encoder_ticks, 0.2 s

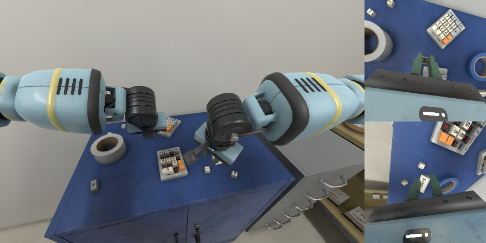R joints 133 35 -102 123 -96 84 -43, 449 -127 86, 29 -6 -95, 72 67 18, 25. L joints 135 20 -110 102 74 -72 90, 574 66 94, 51 4 -86, 8 -100 -1, 17. Torso joints 416. Base. Camera 195 -9 435, 78 -8 -62, -11 -99 0
3561,2441,890,3452,953,3000,1563,25,3587,2277,802,3205,2886,1225,3073,17,416,0,0,2048

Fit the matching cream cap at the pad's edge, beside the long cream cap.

3585,2496,815,3555,846,3049,1483,25,3603,2236,805,3316,2880,1170,3240,14,416,0,0,2048
